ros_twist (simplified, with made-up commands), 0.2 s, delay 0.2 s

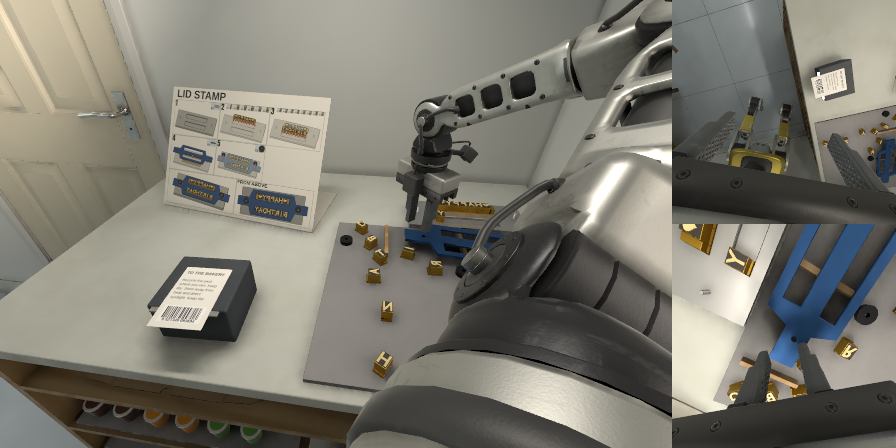R 246 -583 930, 0 -1 -100, -93 37 0, 33. L 402 -42 1276, 0 0 -100, 0 -100 0, 110. Base. Head -55 35. Camera 91 -72 1279, 47 -67 -58, -82 -58 0

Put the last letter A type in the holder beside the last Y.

right_twist: {linear: {x: 0.029, y: 0.232, z: -0.024}, angular: {x: -0.03, y: -0.02, z: 1.47}}
right_gripper: {position: 0.033}
left_twist: {linear: {x: 0.000, y: 0.000, z: 0.000}, angular: {x: 0.00, y: 0.00, z: 0.00}}
left_gripper: {position: 0.110}
cmd_vel: {linear: {x: 0.000, y: 0.000}, angular: {z: 0.00}}
head: {pan: 0.00, tilt: 0.00}
